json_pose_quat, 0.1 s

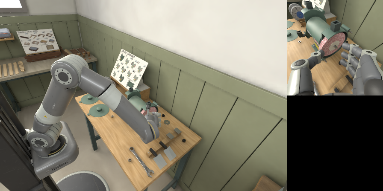R 585 -165 228, 58 62 -53, 76 -65 7, 52, tips 0 -46 178, 30 29 178, 0 29 178, -30 29 178. Base. Camera 124 -645 882, 52 62 -58, 79 -61 5
{"arm": {"position": [0.585, -0.165, 0.228], "rotation": [0.173, -0.787, -0.382, -0.452], "gripper": 0.052, "thumb": [0.000, -0.046, 0.178], "index": [0.030, 0.029, 0.178], "middle": [0.000, 0.029, 0.178], "ring": [-0.030, 0.029, 0.178]}, "base": [0.000, 0.000, 0.000]}

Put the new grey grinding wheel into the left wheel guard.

{"arm": {"position": [0.564, -0.140, 0.268], "rotation": [0.150, -0.780, -0.436, -0.423], "gripper": 0.039, "thumb": [0.000, -0.032, 0.176], "index": [0.030, 0.030, 0.178], "middle": [0.000, 0.030, 0.178], "ring": [-0.030, 0.030, 0.178]}}
